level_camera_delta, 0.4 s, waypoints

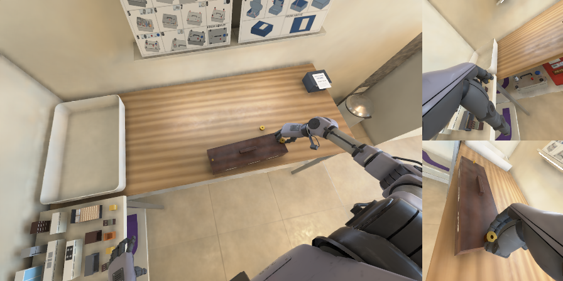R 372 839 345, 1 100 -1, -94 2 35, 19, tips 15 29 124, 22 64 126, 5 63 125, -12 41 57, -27 39 52. L -265 731 -144, -6 99 11, 51 12 -85, 96, tips 15 12 123, 26 -105 124, 5 -106 125, -16 -106 122, -40 -102 103. Base. Head -31 68. Camera 1731, 0 92 38, 100 0 0

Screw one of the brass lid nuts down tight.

R500500500502565500485t502519494i499488496m500491496r500501499l500501499 L500500500500500500500 B500500500 E501500
